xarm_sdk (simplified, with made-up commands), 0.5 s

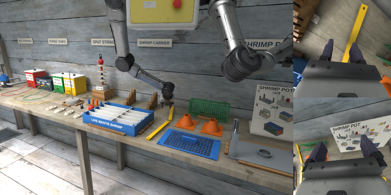R 133 -595 408, 76 -22 -61, -28 -96 -1, 94. L 317 -5 72, 51 8 -86, 15 -99 -1, 46. Base. Camera -882 -106 532, 93 19 -32, 20 -98 0
right.set_servo_cartesian([132.5, -594.8, 408.3, -179.5, -52.3, -16.9])
right.set_gripper_position(850)
left.set_servo_cartesian([316.9, -4.7, 72.1, -179.6, -31.1, 8.7])
left.set_gripper_position(420)
base.move(0.0, 0.0, 0.0)

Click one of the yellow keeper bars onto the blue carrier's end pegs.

right.set_servo_cartesian([132.5, -594.6, 408.2, -179.4, -52.3, -16.9])
left.set_servo_cartesian([329.3, -40.1, 67.6, -179.8, -31.2, 0.1])
